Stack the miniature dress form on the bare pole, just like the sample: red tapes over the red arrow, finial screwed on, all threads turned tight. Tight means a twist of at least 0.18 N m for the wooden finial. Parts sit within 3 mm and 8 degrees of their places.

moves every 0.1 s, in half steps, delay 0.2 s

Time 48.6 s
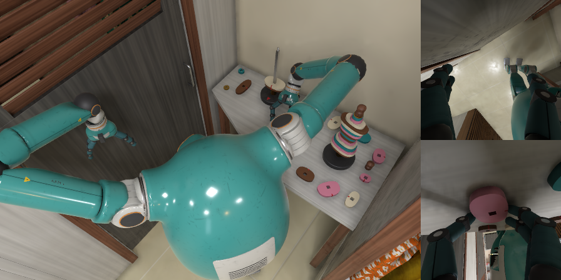C555 R548773454465580452572490431054t500464645i512537646m488534646e594678430 L392707387490599503596508526126t500575645i512426647m488426647e368626320

Rt500522494m500487497
R501500499i500477496m500492499
R501486499501504499500t500514497i500479497m500500501
R501466499501510499500t500509498i500482498m500505502
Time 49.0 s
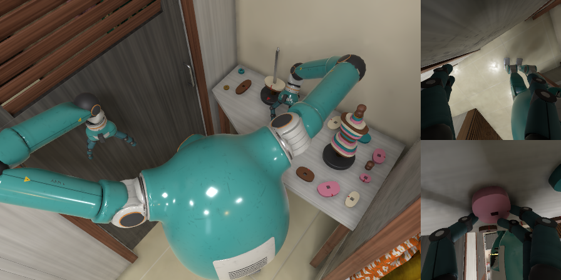C555 R548773454465580452572490431041t500470644i512539647m488517643e593678430 L392707387490599503596508526126t500575645i512426647m488426647e368626320

R501442504501520499500t500505499i500485498m500508502
R501424507503530497500t500503500i500487499m500508502
R499412514504540499500t500502500i500489499m500507502
R500406521504546499500
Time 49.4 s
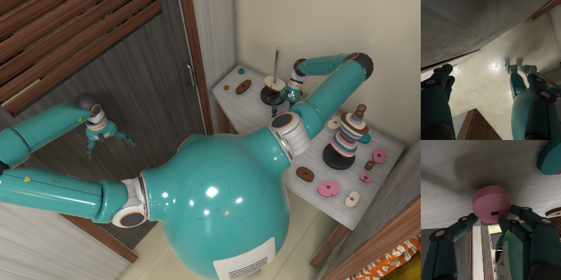C555 R548762455460582459561490422045t500468645i512539647m488523645e599671424 L392707387490599503596509526126t500575645i512426647m488426647e368626320

R500404527504550499500t500506499i500487498m500502500
R501406528503554500500t500508499i500487498m500499500
R503408530503556500500t500509498i500486498m500498499
R501408531501556501500
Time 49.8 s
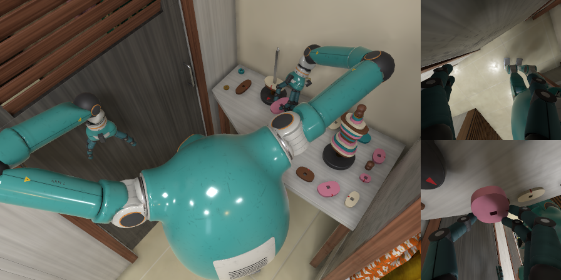C555 R548741461449583479528493404048t500467646i512537647m488527646e605661411 L392707387490599503596508526126t500575645i512426647m488426647e368626320

R501412534503556503500
R502412536501558504500i500487498
R501412537501558504500
R499412538498556504500e508492466
